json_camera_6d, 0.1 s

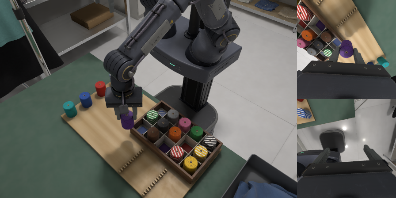R -207 -441 1068, 2 65 76, -66 -56 49, 110. L -74 57 774, 1 65 76, -100 2 -1, 44. Base. Camera 780, -1 -65 -76
{"right": {"position": [-0.207, -0.441, 1.068], "rotation": [-0.747, 0.512, -0.424, -0.665, -0.560, 0.494], "gripper": 0.110}, "left": {"position": [-0.074, 0.057, 0.774], "rotation": [0.019, 0.760, -0.650, -1.000, 0.018, -0.007], "gripper": 0.044}, "base": [0.000, 0.000, 0.000]}

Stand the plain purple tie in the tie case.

{"right": {"position": [-0.207, -0.441, 1.068], "rotation": [-0.747, 0.511, -0.425, -0.665, -0.561, 0.493], "gripper": 0.110}, "left": {"position": [-0.024, 0.072, 0.762], "rotation": [0.020, 0.759, -0.651, -1.000, 0.020, -0.006], "gripper": 0.039}, "base": [0.000, 0.000, 0.000]}
